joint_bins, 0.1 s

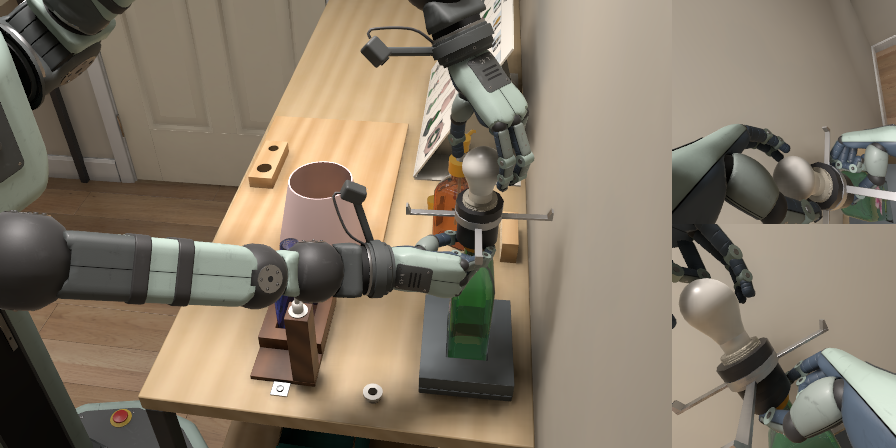R joints 90 -17 47 45 -7 24 30, 661 243 988, 25 95 -21, 97 -25 -1, 14, tips 12 21 104, 13 58 105, 6 38 52, -8 37 47. L joints 133 5 -19 60 -40 -35 -5, 662 245 1102, -1 3 -100, -90 43 2, 59, tips 13 -3 104, 20 -75 105, 5 -74 105, -8 -34 52. Torso joints 727. Base. Camera 829 -372 1545, -38 67 -64, 89 46 -5

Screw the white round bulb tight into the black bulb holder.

128 128 128 127 128 128 128 1 128 128 128 128 128 128 128 128 128 128 128 128 134 114 129 141 154 132 159 185 128 128 128 128 128 128 128 128 128 128 128 128 128 128 128 128
